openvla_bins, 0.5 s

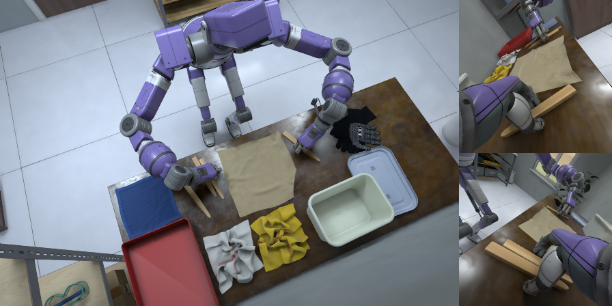R -93 95 1231, 1 34 94, 90 -42 14, 64, tips 15 6 124, 24 85 125, 7 85 125, -10 40 66. L 308 -34 1277, -1 36 93, 70 -67 26, 28, tips 15 -25 124, 24 -69 125, 6 -68 125, -10 -40 66. Base. Camera 1200, 0 -35 -94

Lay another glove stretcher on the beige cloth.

128 128 128 128 128 128 105 129 144 127 128 121 128 128 120 127 128 128 126 128 128 128 128 128 128 73 128 127 128 128 129 128 129 127 128 129 128 128 128 128 128
